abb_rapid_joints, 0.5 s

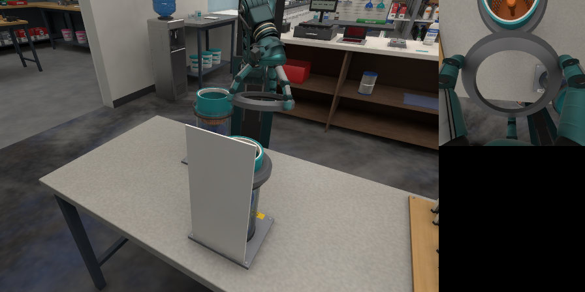R joints 10 35 116 29 -107 152, 560 -29 346, 20 -2 -98, -80 -57 -15, 148, tips 0 -91 148, 79 45 148, -78 45 148. Torso joints 712. Base. Camera 1238 -115 620, -84 -4 -54, -6 100 1
MoveAbsJ [9.6,35.4,116.1,28.6,-106.7,152.4], vmax, fine, tool0;
g_MoveTo 147.8;
Set_thumb [0.0,-91.2,147.8];
Set_index [78.7,45.5,148.3];
Set_middle [-78.4,45.2,148.4];
Set_torso [711.6];
Set_base [0.0,0.0,0.0];

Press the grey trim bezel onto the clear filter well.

MoveAbsJ [9.4,35.6,115.5,28.4,-106.3,152.2], vmax, fine, tool0;
Set_thumb [0.0,-60.2,154.8];
Set_index [32.8,19.1,155.8];
Set_middle [-32.9,19.2,155.8];
Set_base [-118.8,12.5,-12.4];
